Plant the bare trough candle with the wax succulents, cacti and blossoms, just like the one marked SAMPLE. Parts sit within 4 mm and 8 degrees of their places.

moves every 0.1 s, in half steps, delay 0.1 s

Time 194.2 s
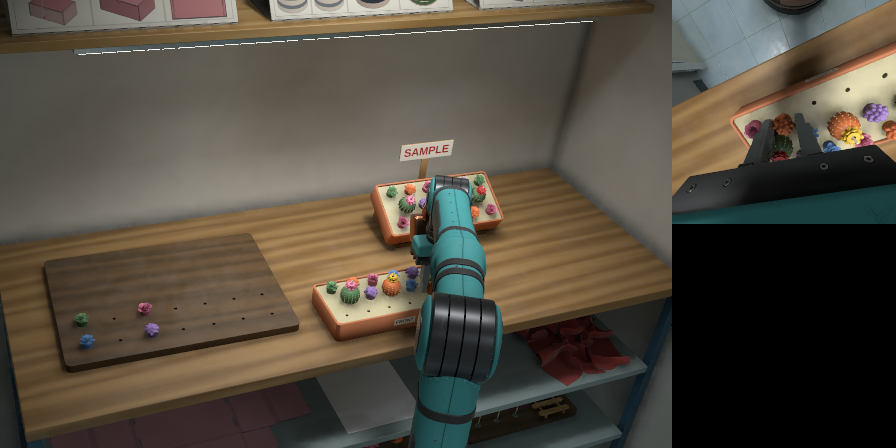C533 R577777631500600500403500477031

R500512498
R499512498
R499512498
R499512498
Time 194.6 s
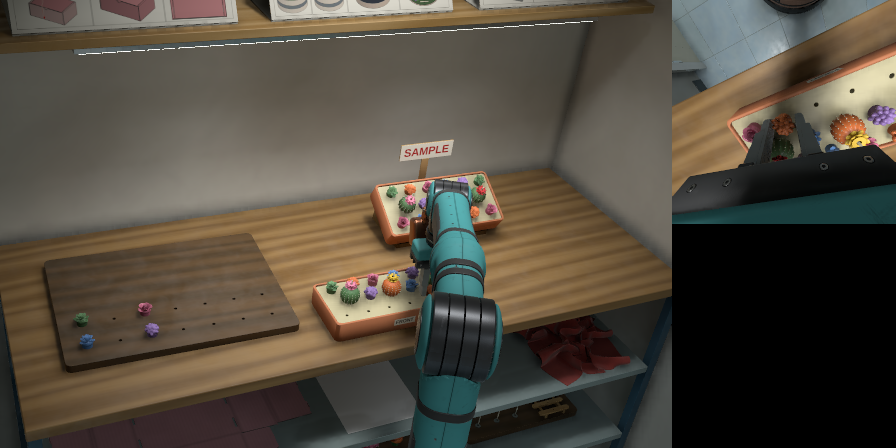C533 R578780631500600500403500477031

R499510498
hold
hold
hold
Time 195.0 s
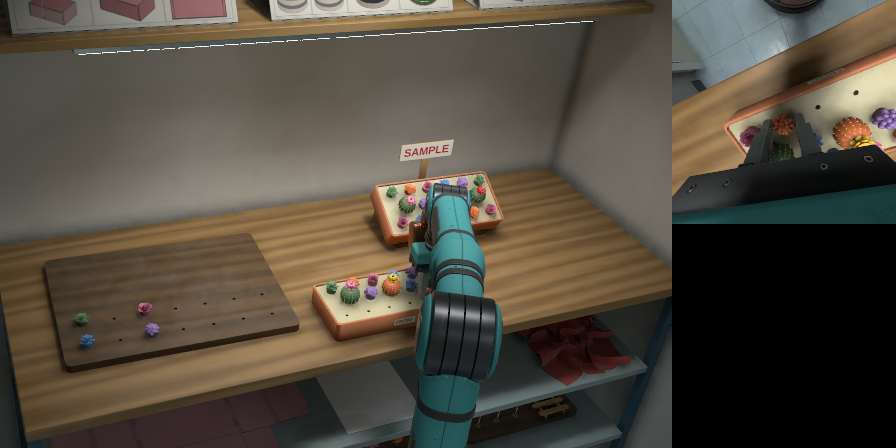C533 R577782631500600500403500477031

R499498498500500500508
hold
hold
hold
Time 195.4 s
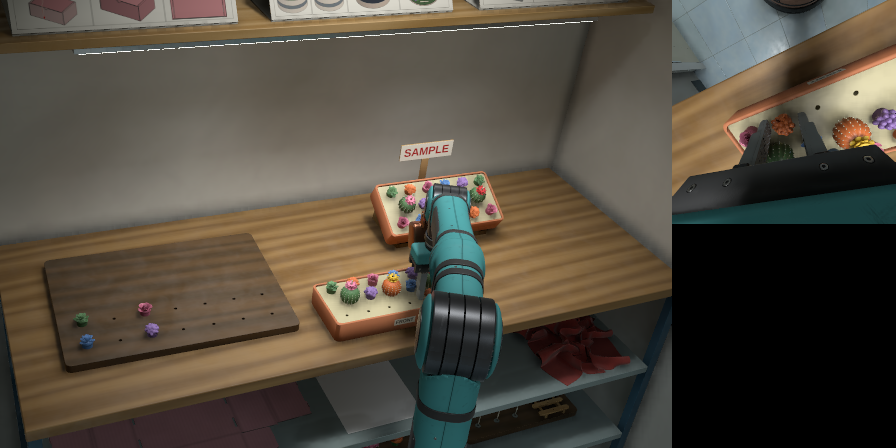C533 R577782631500600500403500477039

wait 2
R500476498
R499452498
R495418497
R483398494500500500504
R450404486
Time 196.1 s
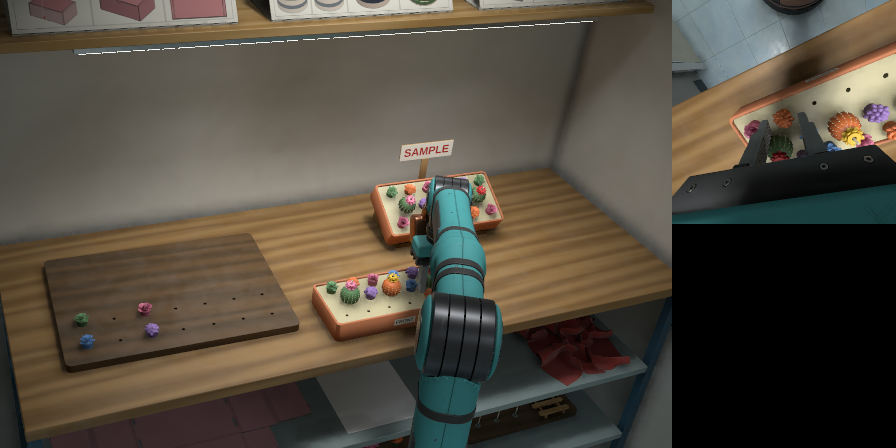C533 R577775631500600500403500477039

R413426475
R385458467
R373482464
R369498463
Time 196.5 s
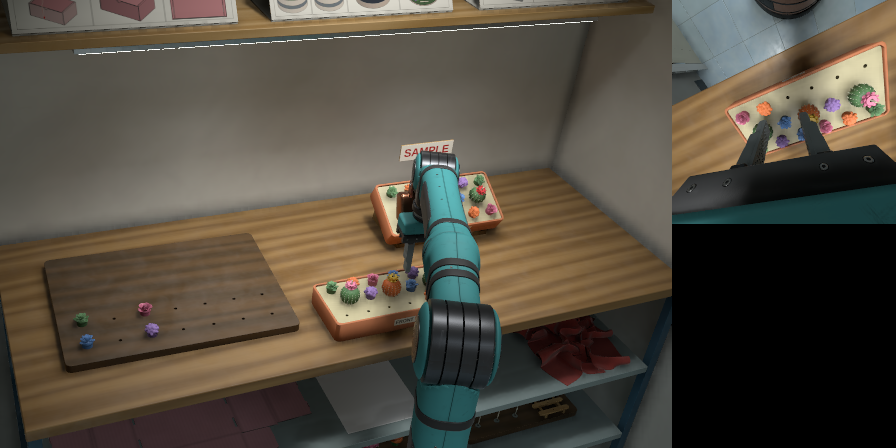C533 R565762628501600500403500477043

R367506462
R367508462
R367510462
R367510462
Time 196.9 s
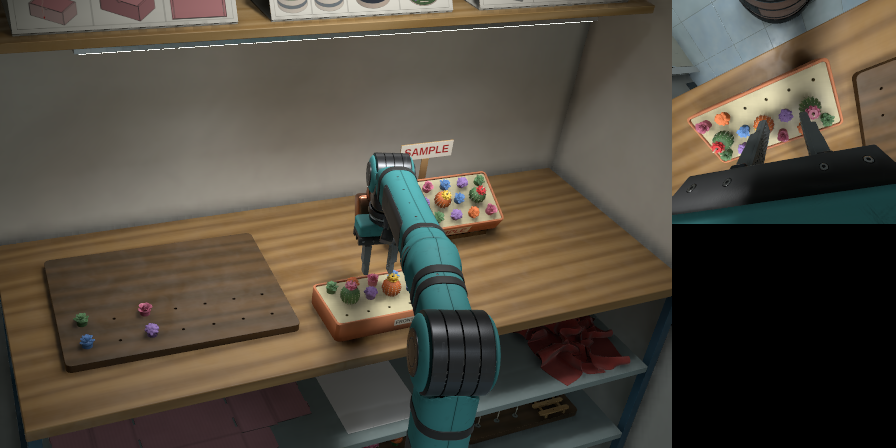C533 R542762622501600500403501477043

R367512462
R367512462
R369514463
R369514463
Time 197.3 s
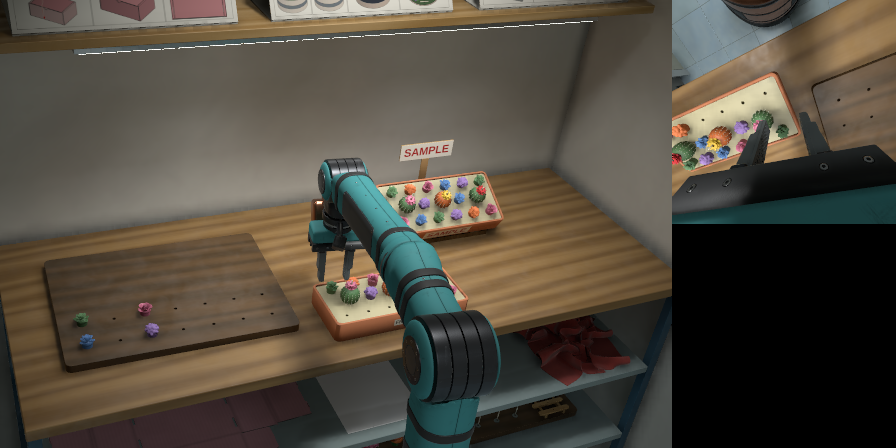C533 R519764615501600500403501477043

R369514463
R367516462
R367516464
R369516463
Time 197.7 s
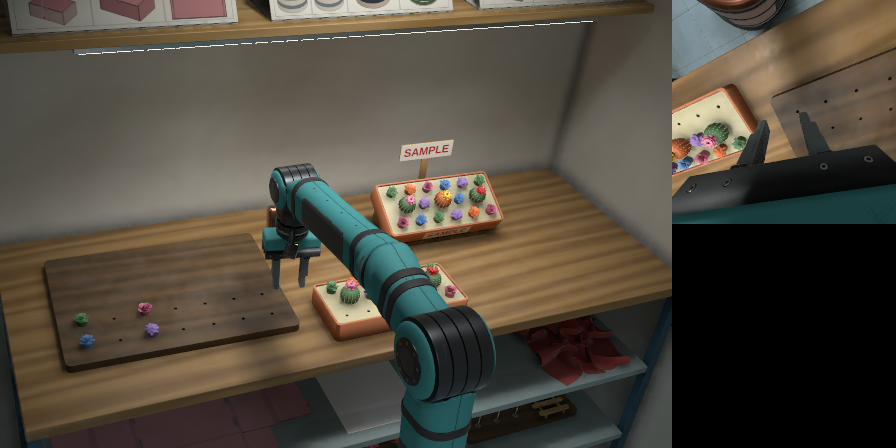C533 R497767609501600500403501477043

R369514463
R369516463
R369516465
R369516465
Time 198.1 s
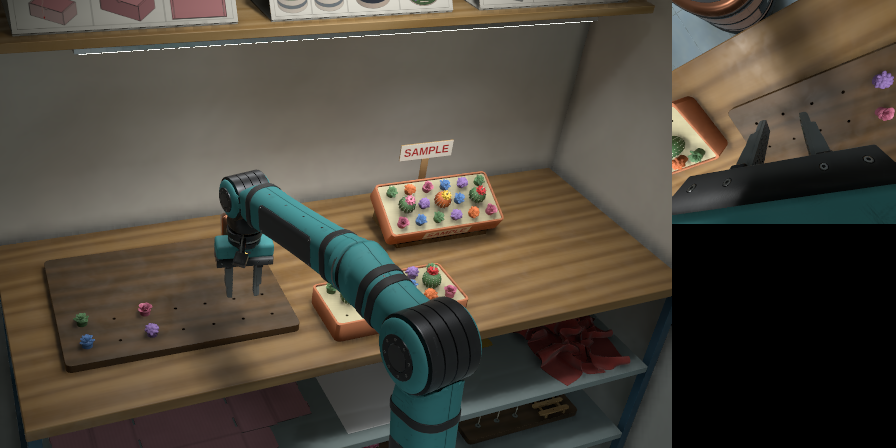C533 R474769603501600500403501477043

R369516463
R369516463
R373516464
R388522469
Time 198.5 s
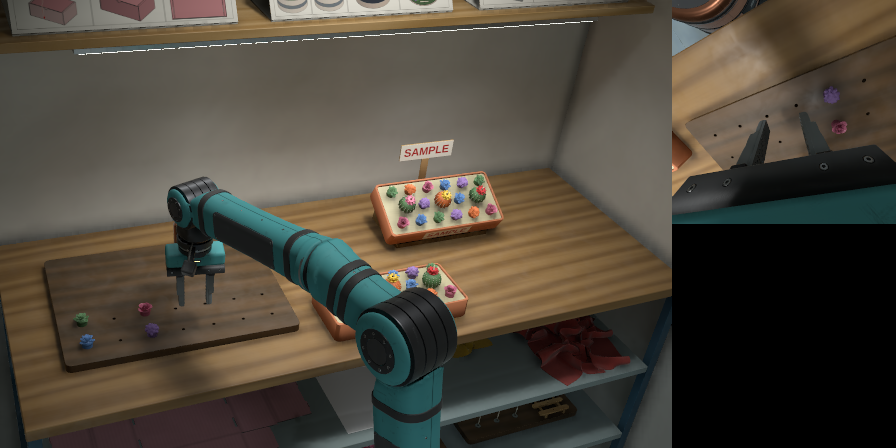C533 R451772597501600500403501477043

R409530474
R444536483
R475536492
R495524497
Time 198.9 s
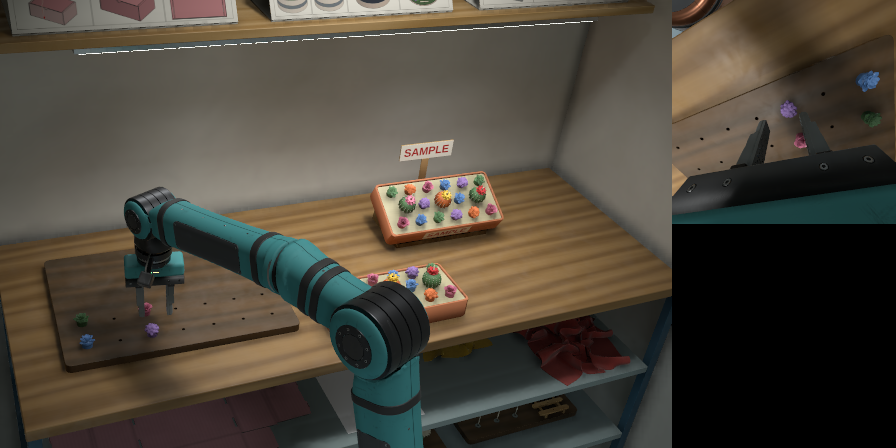C533 R434778592501600500403501477043

hold
hold
hold
hold
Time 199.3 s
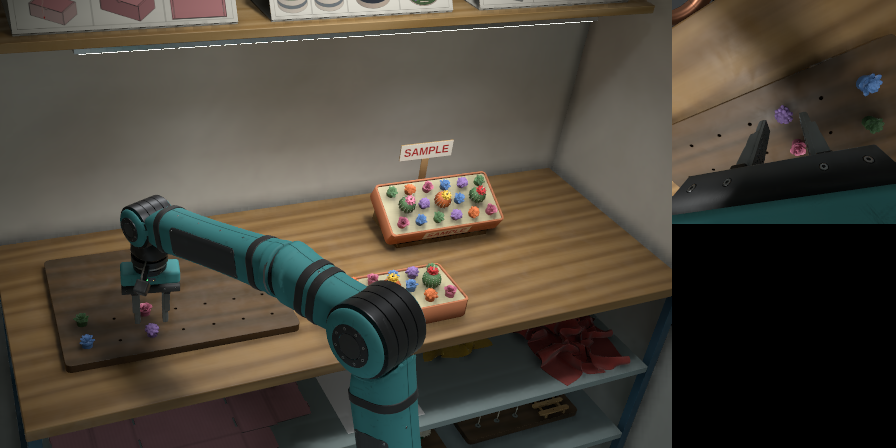C533 R433781592500600500403500477043

hold
hold
R504496499
R506496499
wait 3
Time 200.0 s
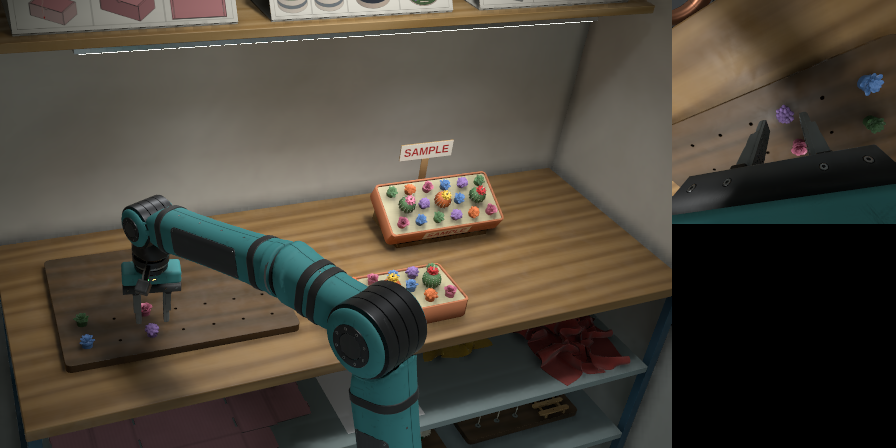C533 R433781592500600500403500477043

R500508498
R500520498
R502530499
R502532499501500502497
R502528499
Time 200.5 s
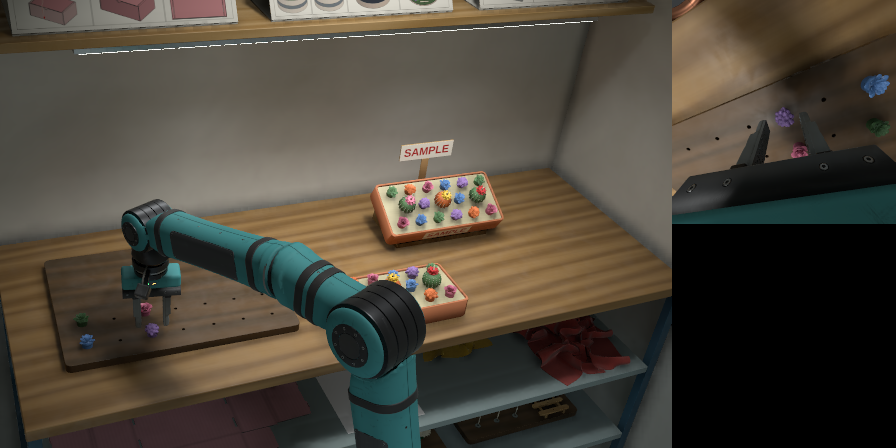C533 R433784592500600500403500477043

R502522499500500500497
hold
R502504500500500500497
R502498499
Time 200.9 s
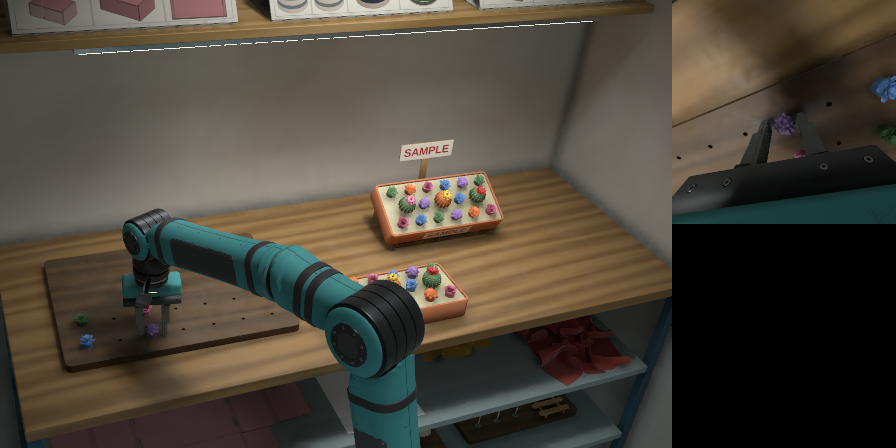C533 R433789592500600500403500477037

R502496499500500500497
hold
R500496498500500500497
hold
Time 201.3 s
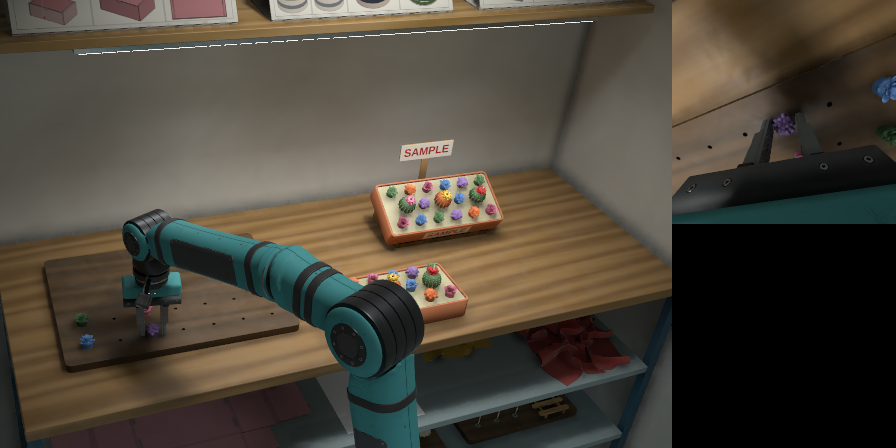C533 R433789592500600500403500477032

R502496499500500500497
hold
hold
R502498499
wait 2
R502476499
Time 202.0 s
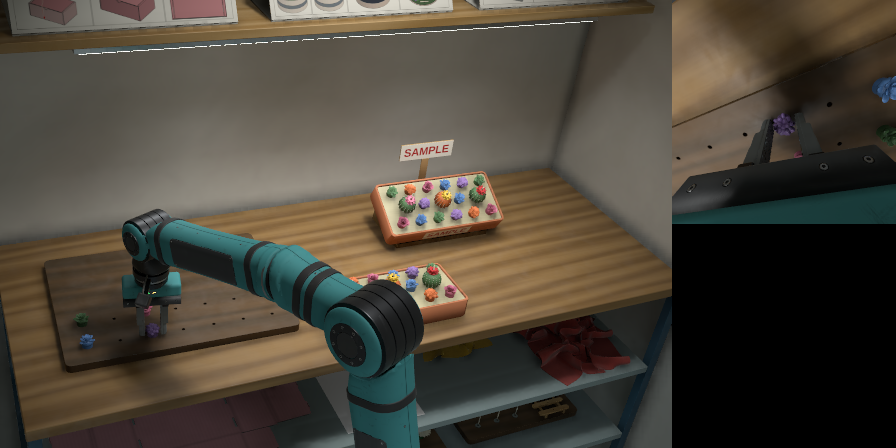C533 R433789592500600500403500477031

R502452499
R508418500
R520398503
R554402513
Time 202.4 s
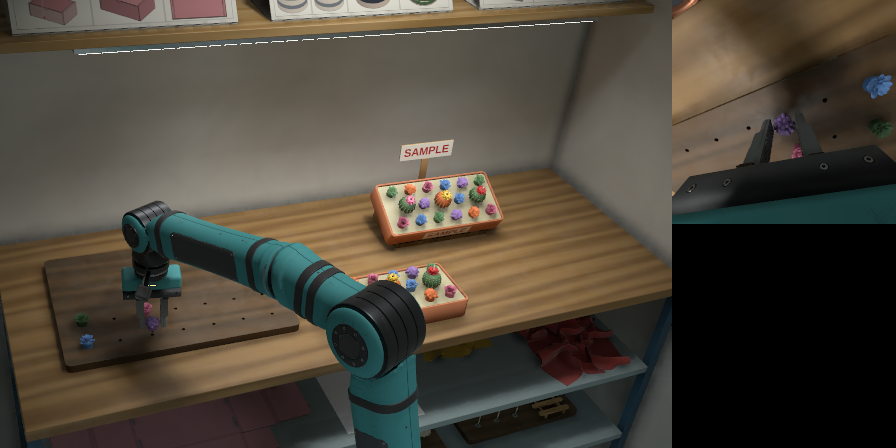C533 R433782592500600500403500477031

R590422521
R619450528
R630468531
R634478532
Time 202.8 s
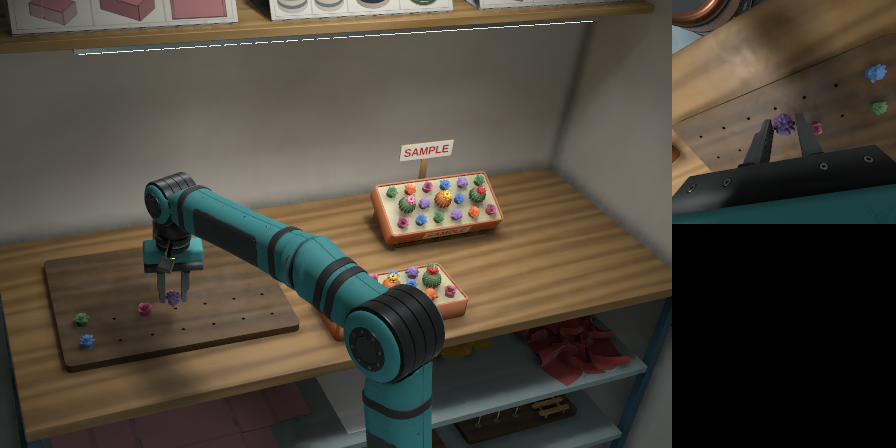C533 R446768596500600500403500477031

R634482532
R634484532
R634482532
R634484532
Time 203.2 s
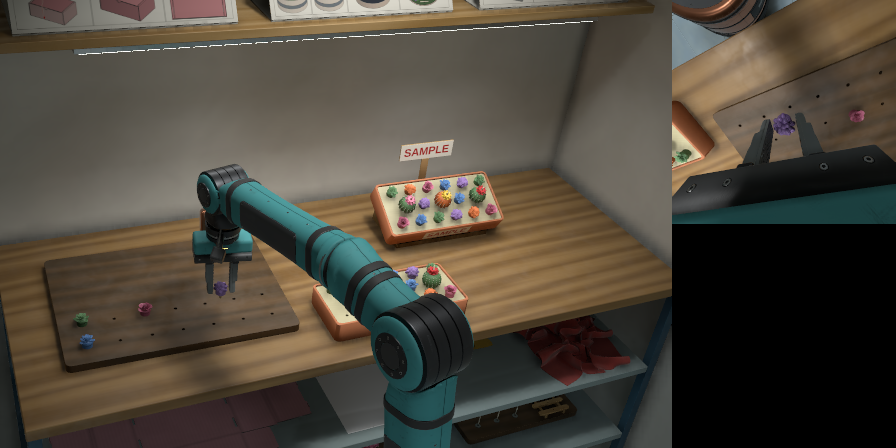C533 R469765601500600499403500477033

R634482532
R634484532
R634484532
R634484532
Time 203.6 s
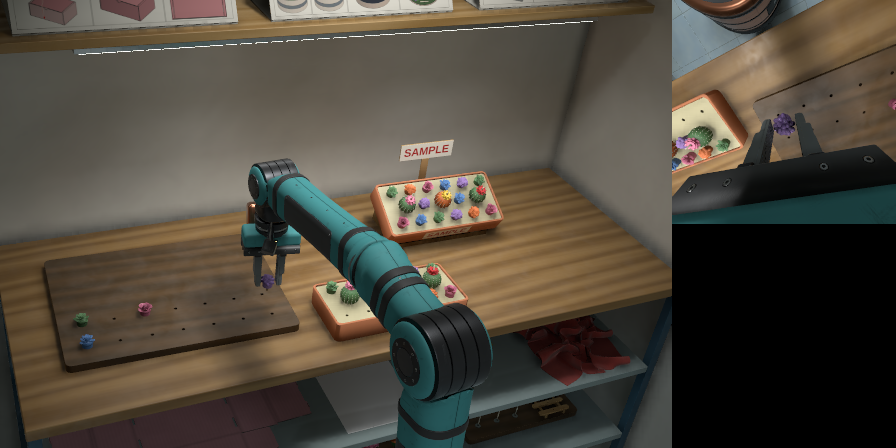C533 R492763607500600499403499477031

R634484532
R634484532
R636486534
R636492534
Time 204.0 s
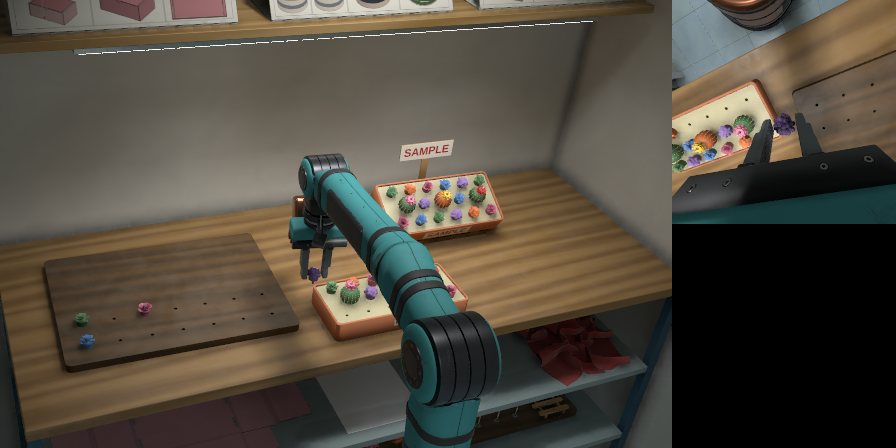C533 R515760613500600499403499477031

R634500534
R632512531
R630524531
R628536530
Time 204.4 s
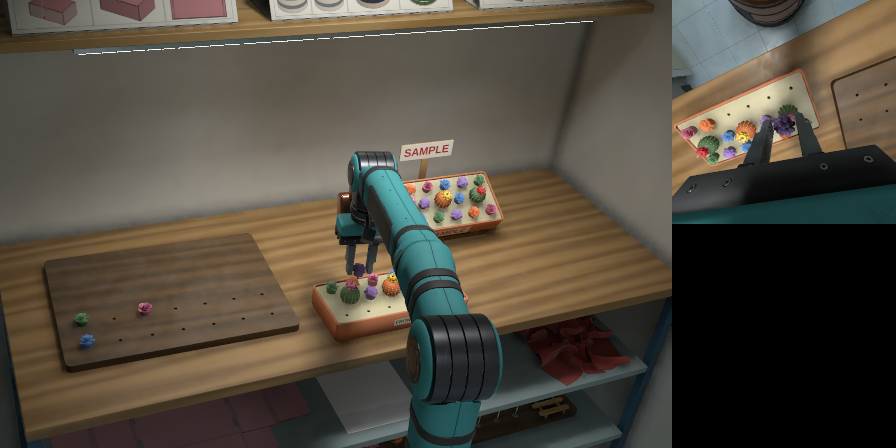C533 R538760619500600499403499477031

R624544531
R609552526
R588554521
R553552512
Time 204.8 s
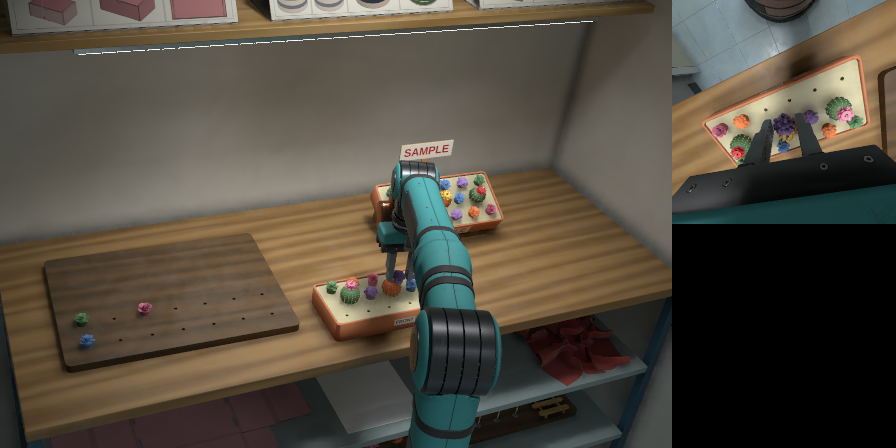C533 R560767624499600499403499477031

R525544506
R506528501
hold
hold
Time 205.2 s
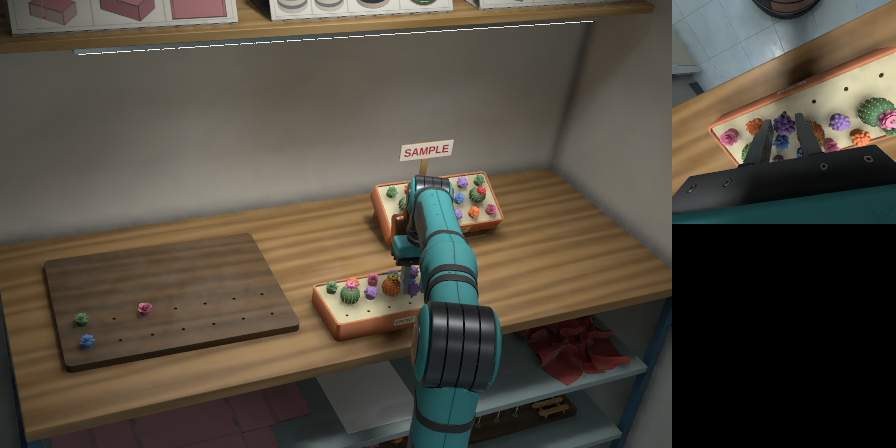C533 R566775626500600499403500477031

hold
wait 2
R497498497
hold
hold
